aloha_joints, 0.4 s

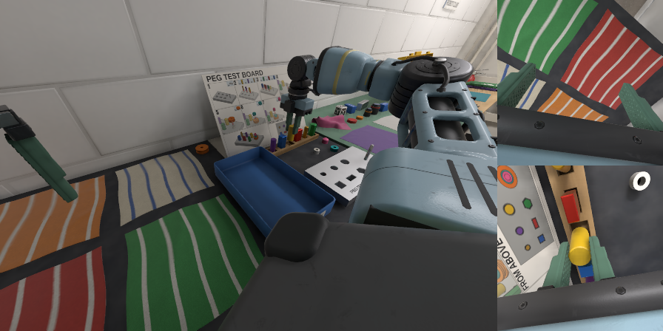R joints 27 107 2 76 107 -89 -84, 419 -668 79, 1 0 -100, -95 32 -1, 25. L joints 155 11 -82 88 120 -103 82, 432 -2 239, 0 0 -100, 0 100 0, 110. Torso joints 294. Base. Head -54 37. Camera 199 -71 368, 46 -65 -60, -81 -58 0
[2.703, 0.195, -1.437, 1.528, 2.100, -1.806, 1.435, 1.00, 0.471, 1.865, 0.044, 1.322, 1.871, -1.552, -1.471, 0.22, 0.294, 0.000, 0.000, 0.000, -0.951, 0.649]

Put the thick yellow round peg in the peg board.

[2.702, 0.195, -1.437, 1.529, 2.099, -1.805, 1.436, 1.00, 0.668, 1.871, -0.052, 1.360, 1.853, -1.649, -1.459, 0.00, 0.294, 0.000, 0.000, 0.000, -0.949, 0.650]
